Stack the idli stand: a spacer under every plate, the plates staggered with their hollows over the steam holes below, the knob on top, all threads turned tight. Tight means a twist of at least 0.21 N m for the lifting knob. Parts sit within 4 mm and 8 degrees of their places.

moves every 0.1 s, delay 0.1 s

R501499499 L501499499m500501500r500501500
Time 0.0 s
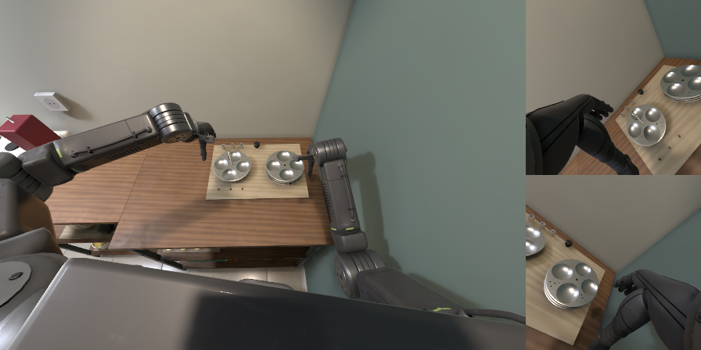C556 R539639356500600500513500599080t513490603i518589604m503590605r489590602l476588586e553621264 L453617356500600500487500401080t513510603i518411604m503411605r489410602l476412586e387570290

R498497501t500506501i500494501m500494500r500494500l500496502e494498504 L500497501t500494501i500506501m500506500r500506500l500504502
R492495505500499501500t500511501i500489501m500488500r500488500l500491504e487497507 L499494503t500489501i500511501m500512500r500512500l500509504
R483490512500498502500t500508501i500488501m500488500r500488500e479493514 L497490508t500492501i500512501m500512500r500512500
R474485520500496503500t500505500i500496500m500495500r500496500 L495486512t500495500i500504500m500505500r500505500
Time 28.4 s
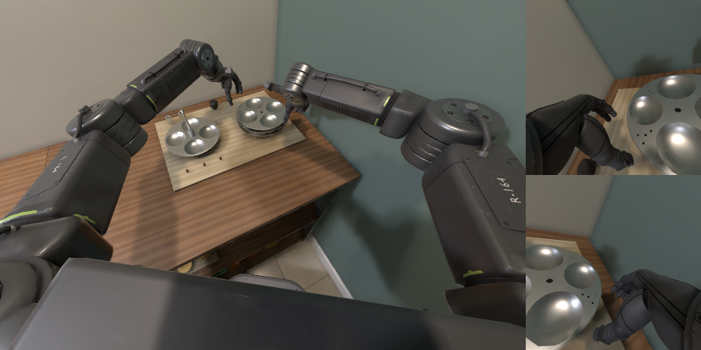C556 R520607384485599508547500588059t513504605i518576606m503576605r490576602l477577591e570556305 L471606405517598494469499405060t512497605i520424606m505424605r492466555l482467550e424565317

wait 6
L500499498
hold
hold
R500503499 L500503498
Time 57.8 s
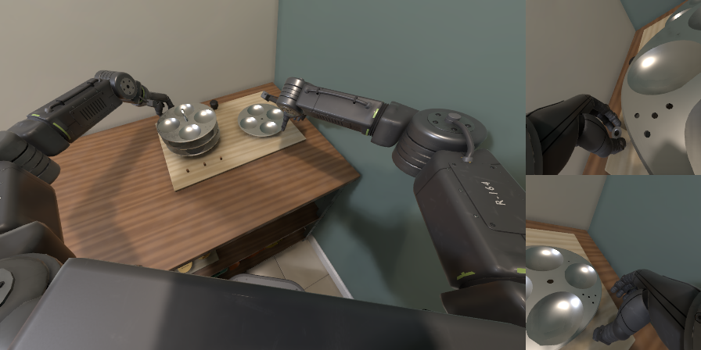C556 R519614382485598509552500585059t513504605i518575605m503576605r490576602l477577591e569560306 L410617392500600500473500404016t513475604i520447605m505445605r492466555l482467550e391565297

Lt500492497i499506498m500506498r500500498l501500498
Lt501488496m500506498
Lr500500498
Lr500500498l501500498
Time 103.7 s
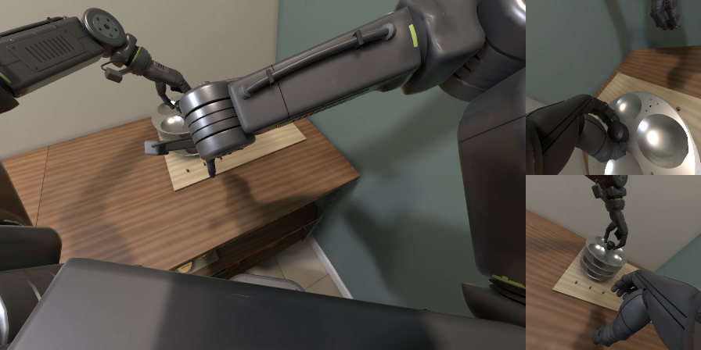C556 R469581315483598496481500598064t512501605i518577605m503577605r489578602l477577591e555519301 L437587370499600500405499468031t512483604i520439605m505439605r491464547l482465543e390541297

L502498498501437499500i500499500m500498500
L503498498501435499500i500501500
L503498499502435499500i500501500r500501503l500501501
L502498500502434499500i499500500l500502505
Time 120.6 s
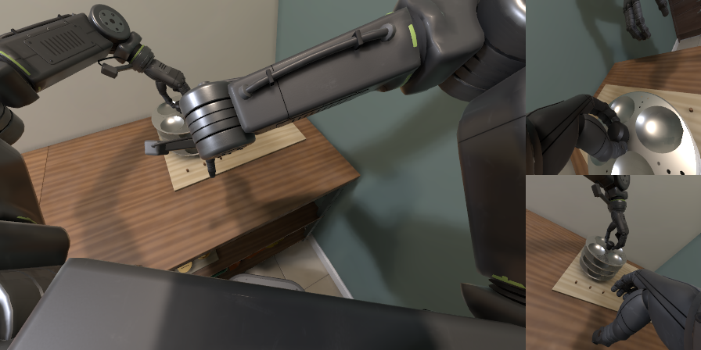C556 R469581315483598496481501598064t512501605i518577605m503577605r489578602l477577591e555519301 L437588370500600500400500497028t512482604i520441605m505441605r491466548l482466543e394542301

L500499498500458500500t500502500i500497500m500498500
L500499499500447500500t501505500i500496500m500496500r500500502l500500502e476491471
L501499498501440500500t500504500i500496500m500496500r500501503l500501502
L502498498501437500500t500502500i500498500l500501505
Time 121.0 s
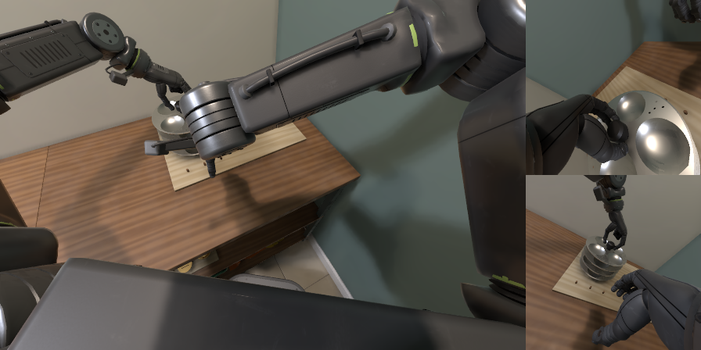C556 R470581315483598496481501598064t512501605i518577605m503577605r489578602l477577591e555519301 L436588370498600499412498453034t513484604i520437605m505438605r491466549l482466544e388540294

L503498498501436499500i499500500m500499500r500500505
L503498499502435499500i500501500m500501500r500500504
L503498500502434499500l500500502
L502497500502434499500r500500502
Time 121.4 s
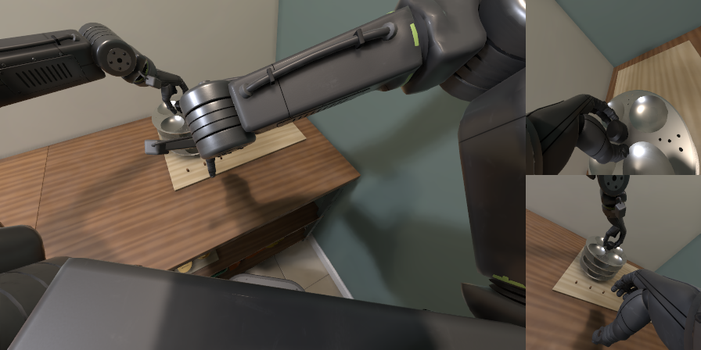C556 R470581315483598496481500598064t512501605i518577605m503577605r489578602l477577591e555519302 L437588369499600498466498406037t512485604i520436605m505436605r492466554l482467548e384535288

L501497500502434500500
L500498500502437501500l501500501e531483529
L501499500501441501500e537480531
L501499500501452501500e538475526
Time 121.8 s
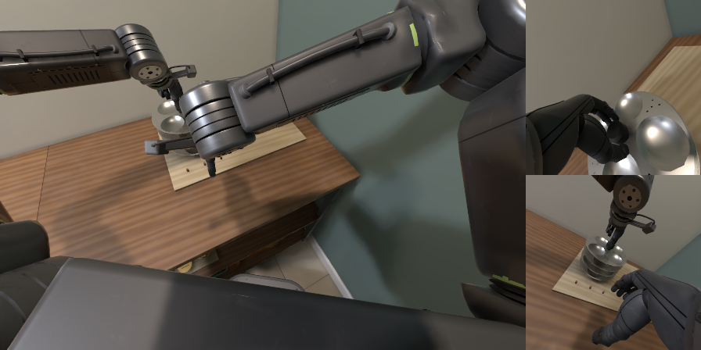C556 R470581315483598496481500598064t512501605i518577605m503577605r489578602l477577591e555519301 L437588370501600499538499407036t512485604i520436605m505437605r492466555l482467550e390531294

L501499499501463501500e535475520
L500498499500477501500
hold
hold
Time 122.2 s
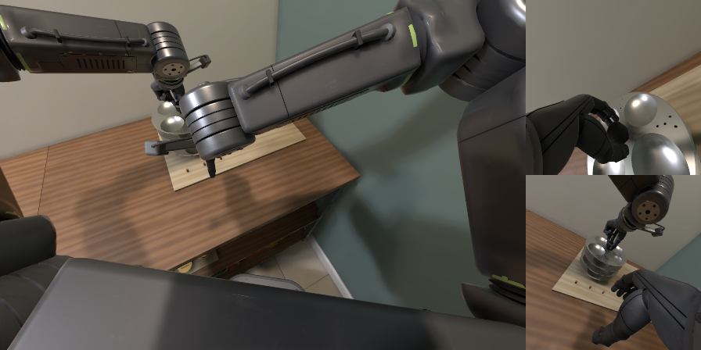C556 R469581315483598496481500598064t512501605i518577605m503577605r489578602l477577591e555519301 L437588370500600500571500429036t512485604i520436605m505437605r492466555l482467550e400523301

hold
hold
hold
Lt500495500i500505500m500505500
hold
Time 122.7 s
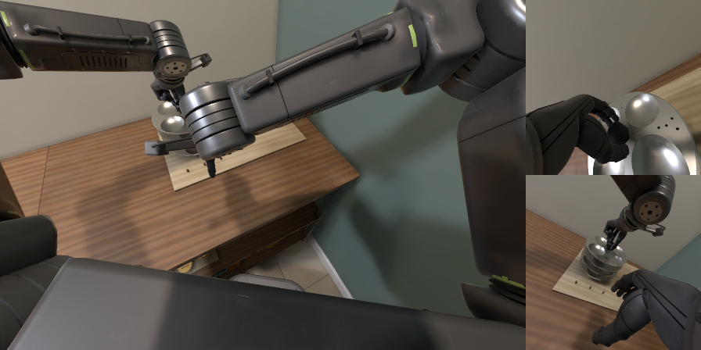C556 R469581315483598496481500598064t512501605i518577605m503577605r489578602l477577591e555519301 L437588370500600500572500431036t512485604i520436605m505437605r492466555l482467550e402523301

Li500505500
Lt500496500i500505500m500505500
Lt501500500i500501500m501500500
Lt501490498i499505499m500504499r500500499l500500499
Lt502480494i498509497m500508496r500500497l500500498
Lt502473491i498513496m499512495
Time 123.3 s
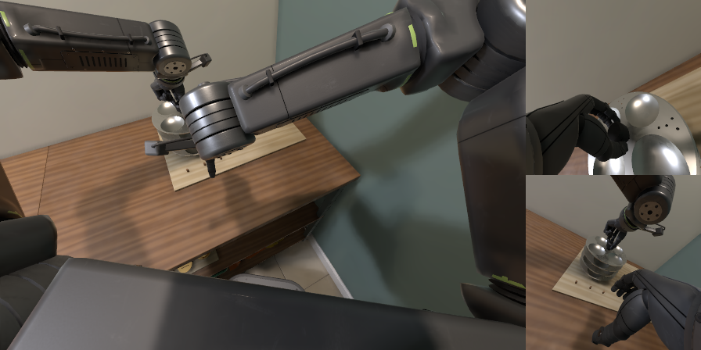C556 R469581315483598496481500598064t512501605i518577605m503577605r489578602l477577591e555519301 L437588370500600500572500431026t513481604i520442606m505442605r492466555l482467550e402523301

L501501499t502475491l501500498
L500504499t503474491i498514496m499513495r500500498l501499498
L500506499500504500500r500500498
L500505499500511500500m500513496r500500498l500500498
L500505499500522500500r500500498l500500498e486504490
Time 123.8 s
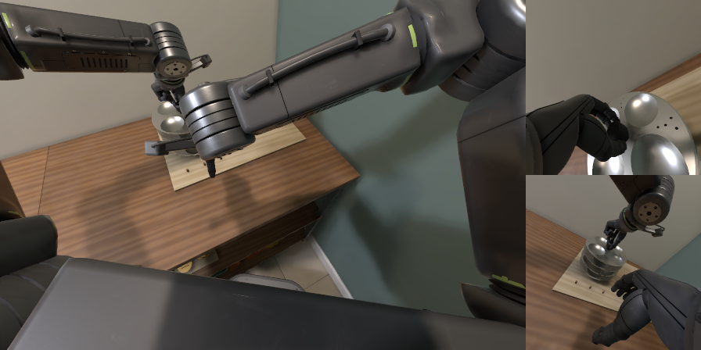C556 R469581315483598496481500598064t512501605i518577605m503577605r489578602l477577591e555519302 L437588370500600500571500430024t512479604i520442605m504442604r492466552l483467547e401523302

L500505499500535500500e475512483
L501505499500548500500t502475491i499514496m500512496r500500498l500500498e464526477
L501505499499557500500e459540474
L500505499500563500500
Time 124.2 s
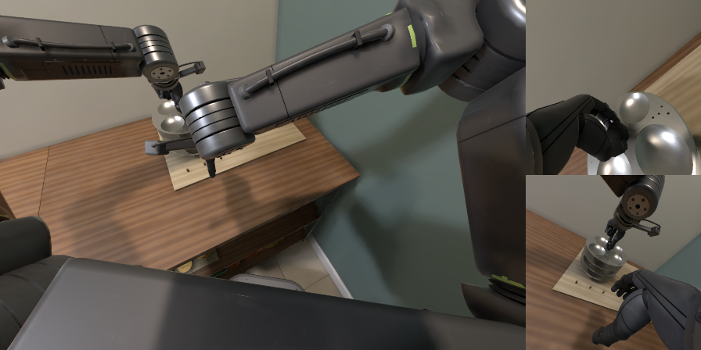C556 R469581315483598496481500598064t512501605i518577605m503577605r489578602l477577591e555519302 L437588370500600500544500410024t513479604i520442605m504443604r492466550l482467545e394526297

L500505498500565500500r500499499l500499499
L500505498501566500500
L500505499501566500500
L500505499501566499500
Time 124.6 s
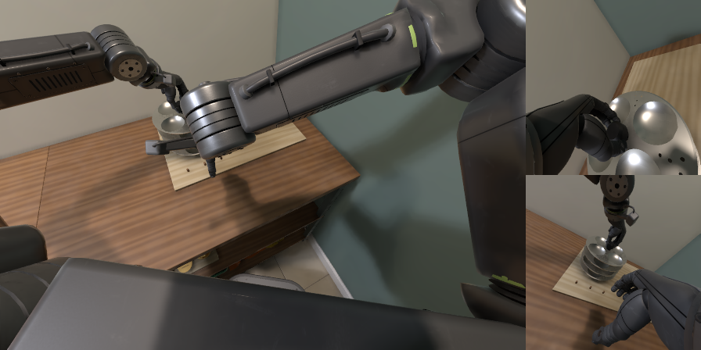C556 R470581316483598496481500598064t512501605i518577605m503577605r489578602l477577591e555519302 L437588370499600499473498404024t513479604i520442605m504443604r492466548l482466543e385536289

L500505499500566499500t502475492r500499499l500499500
L500505499500565499500
L501505499500562498500e525508531
L501504499500555498500e528504531
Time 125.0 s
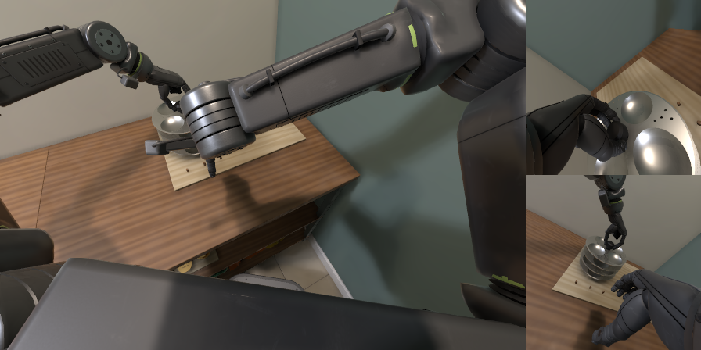C556 R469581315483598496481500598064t512501605i518577605m503577605r489578602l477577591e555519302 L436588370498600499415498447024t513479604i520442605m504443604r492465547l482465543e386541293

L501504499500544498500
L501504499500530499500
L501504499500517500500
hold
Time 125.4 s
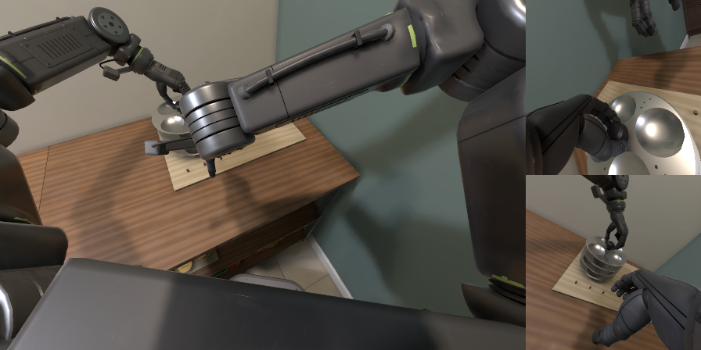C556 R469581315483598496481500598064t512501605i518577605m503577605r489578602l477577591e555519302 L437588370500600500400500500024t513479604i520443605m504443605r492465547l482465543e395542302

hold
Lt501475491r499499499
hold
Lt500481494i498510497m500509497r500499500
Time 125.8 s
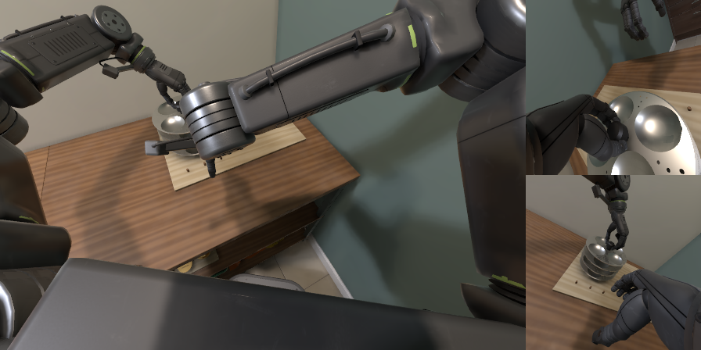C556 R469581315483598496481500598064t512501605i518577605m503577605r489578602l477577591e555519302 L437588370500600500400500504024t513480604i520443605m504443605r492464547l482465543e395542303

L500501499t500493499i499504499m500503499r501500500
L500498499500499500500t500501500i500499500m500499500r501501500
L500498499500492500500t500501500m500499500r500501500
L500498499500484500500t500502500i500498500m500498500
L501498498500470500500t500502500i500498500m500498500
L501498498500458500500t500505500i500496500m500496500r500500501l500501501e477494475
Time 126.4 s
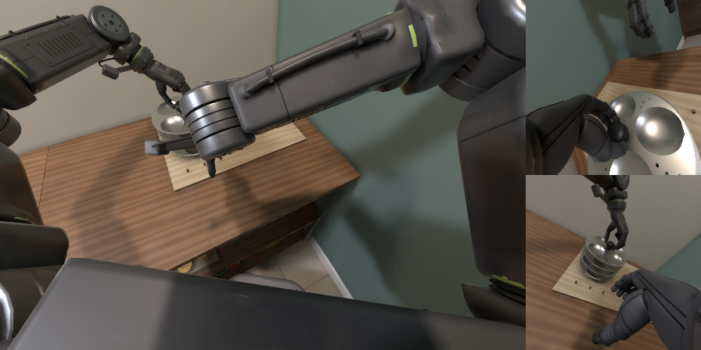C556 R469581315483598496481501598064t512501605i518577605m503577605r489578602l477577591e555519301 L437588370499600500401499488030t513482604i520439605m504440605r492465547l482465543e392542299

L501498498501447500500t500504500i500496500m501496500r500500503l500500502
L501498498501441500500t500502500i500498500m501498500r500501503l500501504
L502499498501437499500r500501506l500501502e485485477
L503498498501436499500l501502503
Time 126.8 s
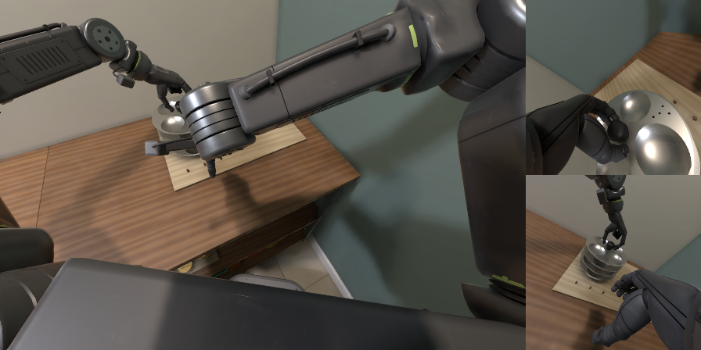C556 R470581315483598496481500598064t512501605i518577605m503577605r489578602l477577591e555519302 L436588370498600499422498438036t513485604i520436605m505436605r492465550l481466546e386540292

L503498498501435499500l501501503e499488495
L502498499502434499500r500500502l501501503
L501498501502434499500
L501498501502434500500r500500501l500500501e524484524
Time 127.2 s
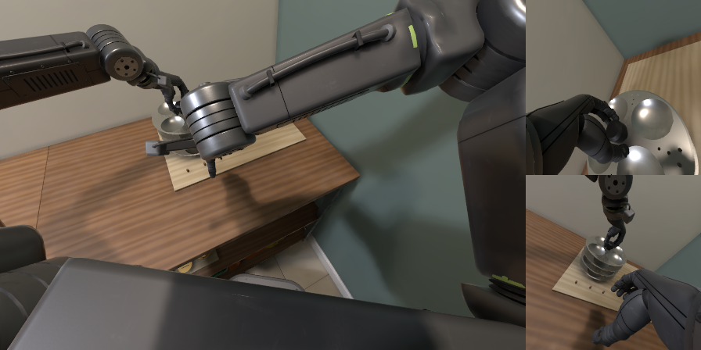C556 R470581315483598496481501598064t512501605i518577605m503577605r489578602l477577591e555519302 L437588369499600498484498401036t513485604i520436605m505437605r492466554l482467549e385535289

L501498501502437501500e532480529
L501498500502441501500e538476530
L500498499501451501500e538473525
L500498499500463501500e535473519
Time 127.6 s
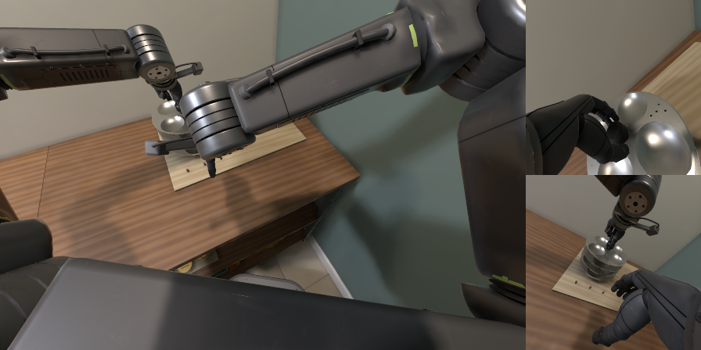C556 R469581315483598496481500598064t512501605i518577605m503577605r489578602l477577591e555519301 L437588370501600500557499418036t513485604i520436605m505437605r492466555l482467550e396527298

L500498499500477501500
hold
hold
hold
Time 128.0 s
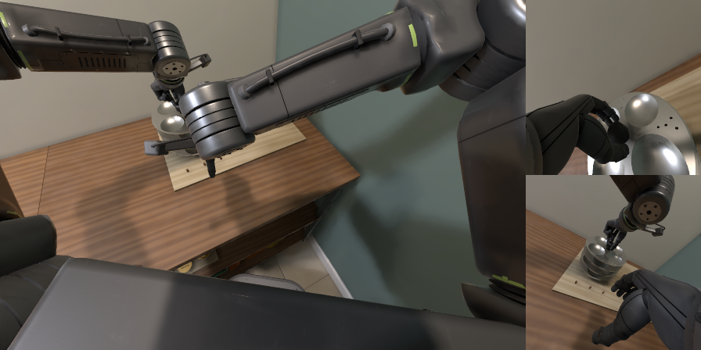C556 R469581315483598496481500598064t512501605i518577605m503577605r489578602l477577591e555519301 L437588370500600500572500430036t513485604i520436605m505437605r492466555l482467550e401523301

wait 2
Lt500495500i500505500m500504500
hold
Li500505500m500504500
Lt500496500i500505500m500504500
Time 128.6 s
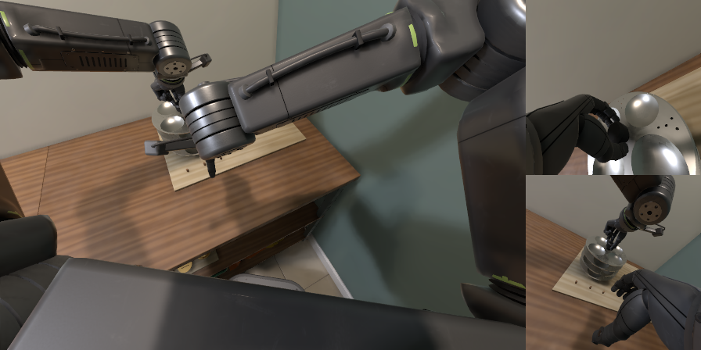C556 R469581315483598496481500598064t512501605i518577605m503577605r489578602l477577591e555519301 L437588370500600500572500431030t513482604i520440605m505439605r492466555l482467550e402522301

Lt500501500i500501500m500504500
Lt500497500i499502500m500501500
Lt501486497i498507498m500505498r500500498l500499499
Lt502476493i498512497m500510496l501500498
L500501498t503474491i498513496m500511495r500500497
L500504499t503474491i498515496m499513495l501500498
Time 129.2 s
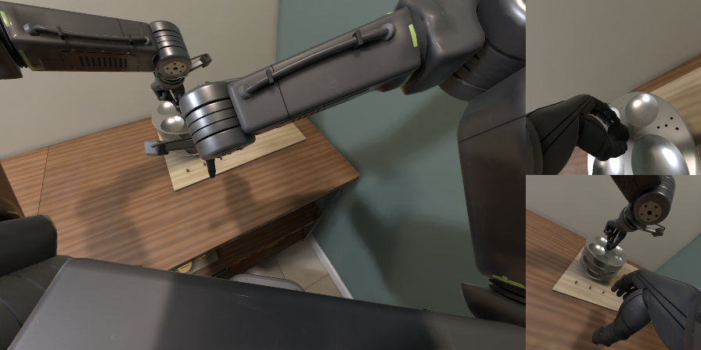C556 R469581315483598496481500598064t512501605i518577605m503577605r489578602l477577591e555519301 L437588370500600500572500431025t512480604i520442605m505442605r492466554l482467548e402522301

L500506499500504500500r500500498l500500498
L500506499500511501500r500500498l500500498
L500505499500522500500m500512496r500500498l500500498
L500505499499535500500
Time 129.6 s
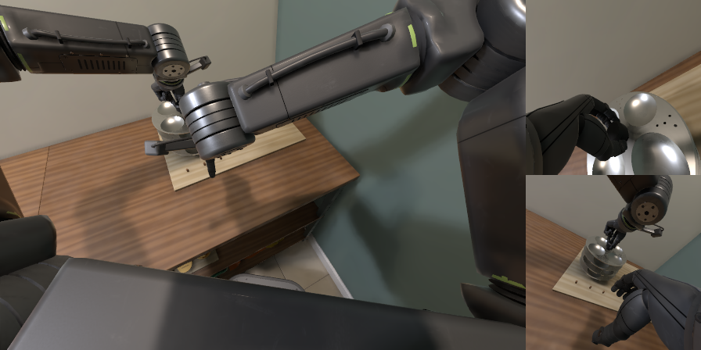C556 R469581315483598496481500598064t512501605i518577605m503577605r489578602l477577591e555519302 L436588370500600501567501426024t513479604i519442605m504443604r492466551l483467546e400523301

L501506499499548500500t501475491r500500498l500500498e466523478
L500505499499557500500e462532474
L500505499500563500500
L500505498500565500500r499499498l500499499
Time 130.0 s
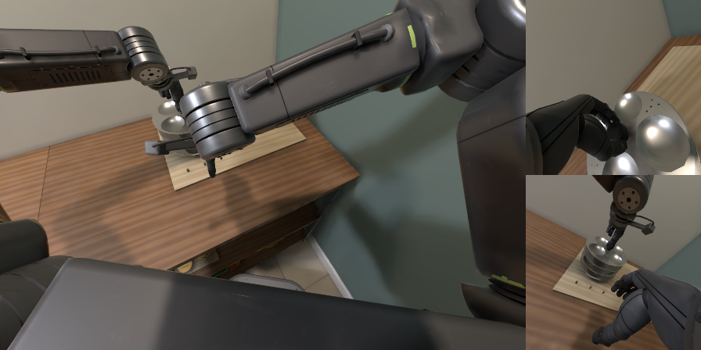C556 R469581316483598496481500598064t512501605i518577605m503577605r489578602l477577591e555519302 L437588370500600499520499402024t513479604i519442605m504443604r492466549l482467544e391529295

L500505498501566500500
L500505499501566500500
L499505499501566499500
L499505499501566499500
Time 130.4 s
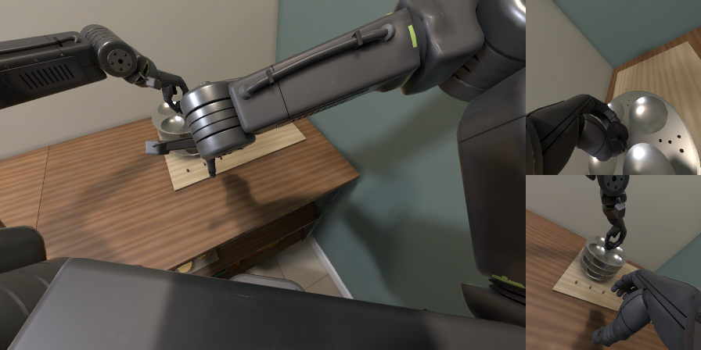C556 R469581315483598496481500598064t512501605i518577605m503577605r489578602l477577591e555519302 L437588370499600499440498420024t513479604i519442605m504442605r491465547l482466543e384538290

L500505499500565499500e517512524
L500505499500562499500e525509532
L501505499500555498500e528506532
L501505499500544499500e527505529
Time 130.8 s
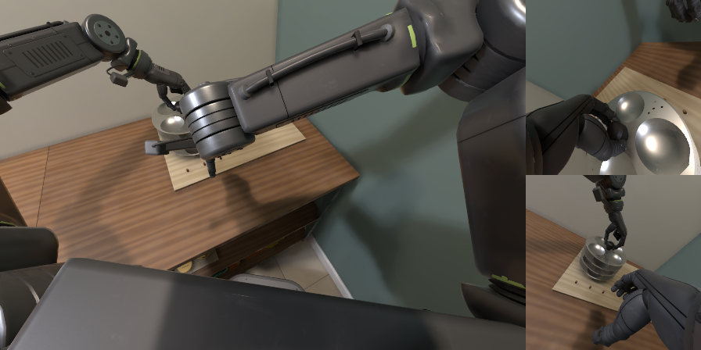C556 R469581315483598496481500598064t512501605i518577605m503577605r489578602l477577591e555519302 L436588370499600500403499478024t513479604i519442605m504442604r491465547l482466543e390541298

L501504499500530499500
L501504499500517500500t500475491r500499499l500499499
hold
hold
